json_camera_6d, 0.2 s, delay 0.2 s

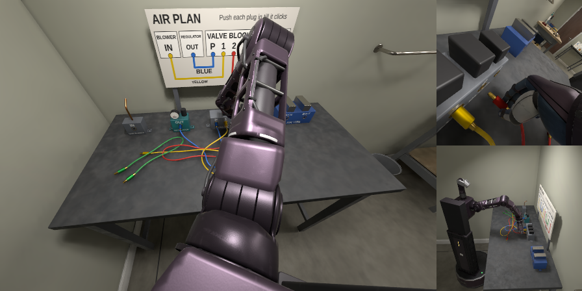R 98 -84 725, -12 61 78, 98 -7 20, 9, tips 14 26 104, 20 49 105, 6 45 105, -9 35 47, -18 35 43. Base. Head -71 48. Camera 532, 0 -67 -74
{"arm": {"position": [0.098, -0.084, 0.725], "rotation": [-0.176, -0.786, 0.592, 0.977, -0.066, 0.203], "gripper": 0.009, "thumb": [0.014, 0.026, 0.104], "index": [0.020, 0.049, 0.105], "middle": [0.006, 0.045, 0.105], "ring": [-0.009, 0.035, 0.047], "little": [-0.018, 0.035, 0.043]}, "base": [0.000, 0.000, 0.000], "head": [-1.241, 0.835]}

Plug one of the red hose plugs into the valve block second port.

{"arm": {"position": [0.096, -0.096, 0.735], "rotation": [-0.188, -0.783, 0.593, 0.975, -0.074, 0.211], "gripper": 0.000, "thumb": [0.014, 0.043, 0.098], "index": [0.019, 0.041, 0.102], "middle": [0.004, 0.038, 0.101], "ring": [-0.008, 0.035, 0.047], "little": [-0.018, 0.035, 0.043]}, "base": [0.000, 0.000, 0.000], "head": [-1.240, 0.835]}
